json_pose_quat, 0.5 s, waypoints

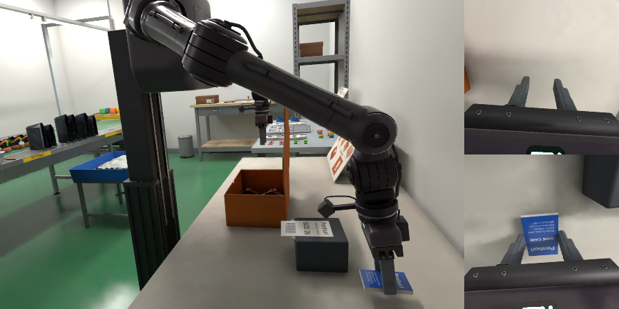R 567 -388 848, 14 0 -99, -1 100 0, 54. L 245 371 956, -1 0 -100, 0 100 0, 40. Base. Camera 428 -938 1224, -24 94 -23, 97 23 -7
{"right": {"position": [0.567, -0.388, 0.848], "rotation": [0.071, -0.003, 0.997, -0.002], "gripper": 0.054}, "left": {"position": [0.245, 0.371, 0.956], "rotation": [0.003, 0.000, -1.000, 0.000], "gripper": 0.040}, "base": [0.000, 0.000, 0.000]}

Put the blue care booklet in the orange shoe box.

{"right": {"position": [0.567, -0.388, 0.928], "rotation": [0.071, -0.010, 0.997, 0.001], "gripper": 0.044}, "left": {"position": [0.244, 0.371, 0.957], "rotation": [0.000, 0.004, -1.000, -0.001]}}
